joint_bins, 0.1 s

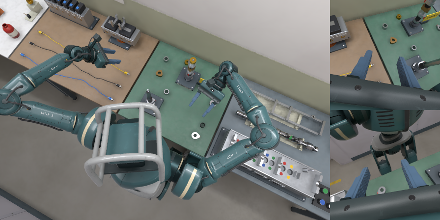R joints 125 32 -124 91 -10 107 -117, 322 -133 302, -82 19 -53, 23 97 0, 63. L joints 24 134 -26 127 -25 33 -42, 388 334 288, 58 -39 -71, -56 -83 -1, 51. Torso joints 395. Base. Camera 35 -111 1162, 24 12 -96, 45 -89 0

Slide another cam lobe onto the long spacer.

123 130 126 135 115 124 118 147 128 128 128 128 128 128 128 117 128 128 128 128
